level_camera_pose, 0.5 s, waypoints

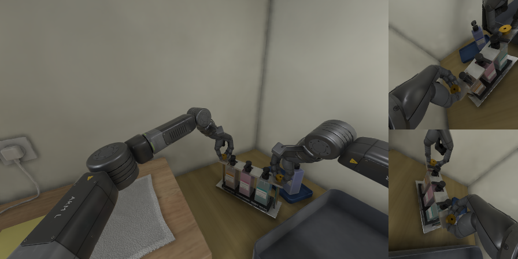R 268 369 397, 0 100 0, -7 0 100, 19, tips 16 28 124, 24 62 125, 7 63 125, -10 40 61, -21 40 55. L 100 367 545, 0 100 -1, -87 -1 -49, 18, tips 18 -31 124, 25 -63 125, 6 -65 125, -10 -40 61, -21 -39 55. Base. Head 25 14. Camera 1293, -3 40 92, 100 7 0
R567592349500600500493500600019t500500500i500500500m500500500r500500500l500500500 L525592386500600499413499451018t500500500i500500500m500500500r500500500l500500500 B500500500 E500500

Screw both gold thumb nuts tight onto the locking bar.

R567592349500600500493500600004t504539482i497481492m499482491r500501497l500501496 L525592386500600499407500464003t501462481i496517493m499519491r500499496l500499497 E499500
